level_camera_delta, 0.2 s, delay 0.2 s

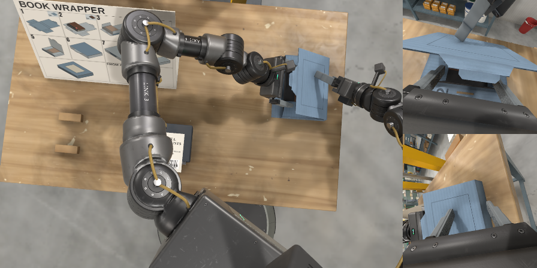R 379 1215 272, -52 69 51, 77 63 -6, 74. L 270 1226 250, 71 70 -9, -13 0 -99, 110. Base. Camera 1270, 0 100 8, 100 0 0

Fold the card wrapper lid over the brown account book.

R486507502498500478501 L494499500500495500500
